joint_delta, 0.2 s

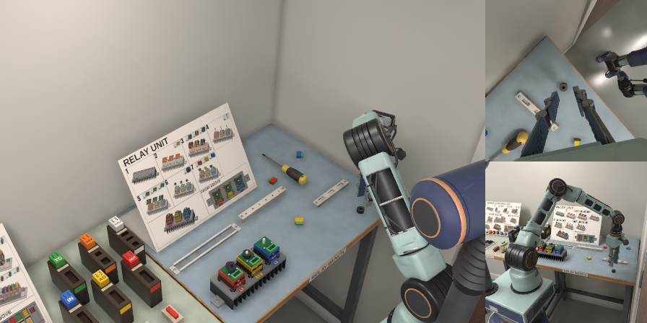R joints 1 47 -49 94 40 59 47, 466 -297 77, -1 0 -100, -94 34 1, 36. Torso joints 366. Base. Camera -337 883 1382, 58 -49 -65, -62 -78 4

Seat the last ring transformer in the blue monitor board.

R514520503494516486518500
